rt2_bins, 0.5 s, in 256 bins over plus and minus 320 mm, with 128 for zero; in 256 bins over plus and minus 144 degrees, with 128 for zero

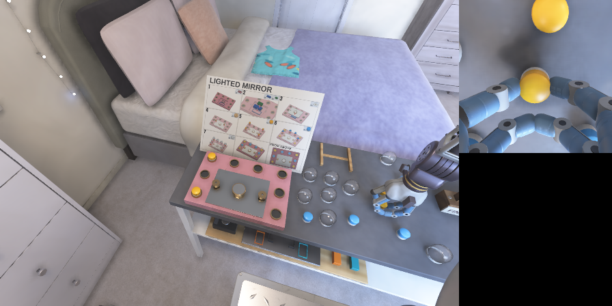R 680 -192 29, 0 0 -100, -10 -100 0, 22, tips 18 -19 146, 18 19 146, -18 4 140, -18 -6 141. Base. Camera 247 211 672, 62 18 -76, 28 -96 0

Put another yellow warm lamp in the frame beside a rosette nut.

0 116 158 151 128 128 128 241 128 128 128 128 128 128 128 128 128 128 128 128 128 128 128
